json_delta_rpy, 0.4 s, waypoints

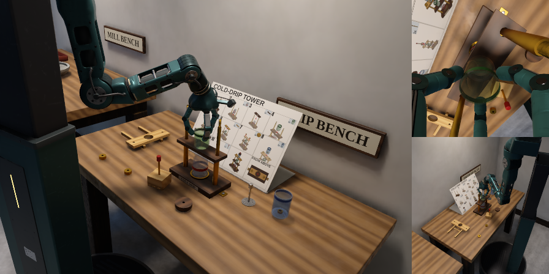R 338 -237 189, 1 -1 -100, -97 26 -1, 52, tips 0 -35 152, 29 17 152, -29 17 152. Base. Camera -545 -719 687, 79 42 -45, 49 -87 6

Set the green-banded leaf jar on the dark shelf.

{"arm": {"position": {"x": -2.0, "y": -1.0, "z": 25.0}, "grip": 0.43, "thumb": {"thumb_x": 0.0, "thumb_y": -6.6, "thumb_z": 0.0}, "index": {"index_x": 6.2, "index_y": 3.9, "index_z": 0.0}, "middle": {"middle_x": -5.9, "middle_y": 3.5, "middle_z": 0.0}}, "base": {"forward": 0.1, "left": 0.0, "turn_left": 0.0}}
